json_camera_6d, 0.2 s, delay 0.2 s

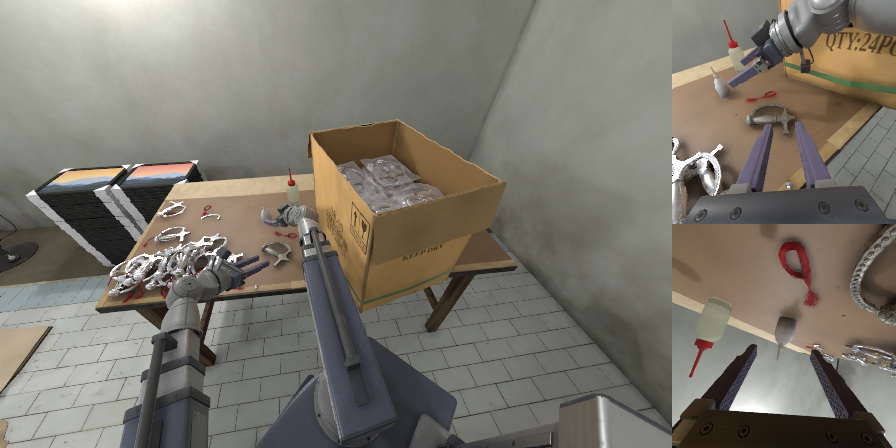R -237 -37 900, -61 -7 79, -63 64 -43, 78. L -240 119 731, 42 -16 89, 88 33 -35, 32. Camera 671, 0 -74 -68
{"right": {"position": [-0.237, -0.037, 0.900], "rotation": [0.475, 0.765, 0.435, -0.634, 0.640, -0.435], "gripper": 0.078}, "left": {"position": [-0.240, 0.119, 0.731], "rotation": [0.237, -0.930, -0.281, 0.875, 0.330, -0.354], "gripper": 0.032}}

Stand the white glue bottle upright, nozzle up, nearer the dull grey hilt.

{"done": true}
